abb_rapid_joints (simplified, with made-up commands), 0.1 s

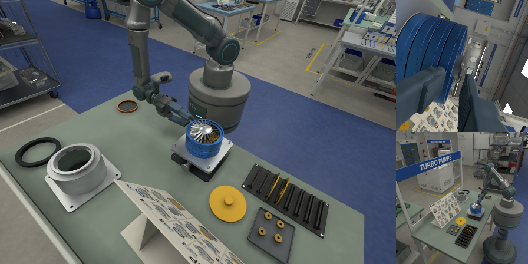R joints 14 51 128 63 85 -89, 354 145 173, -22 97 -9, -1 9 100, 22. Torso joints 241. Base. Camera 740 572 647, -53 -49 -69, -74 66 10
MoveAbsJ [14.2,51.3,127.5,62.7,85.4,-88.7], v10, fine, tool0;
g_MoveTo 22.1;
Set_torso [240.9];
Set_base [0.0,0.0,0.0];

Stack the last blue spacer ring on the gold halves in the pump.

MoveAbsJ [14.1,51.0,127.6,62.7,85.5,-88.4], v40, fine, tool0;
Set_base [0.1,0.0,0.0];
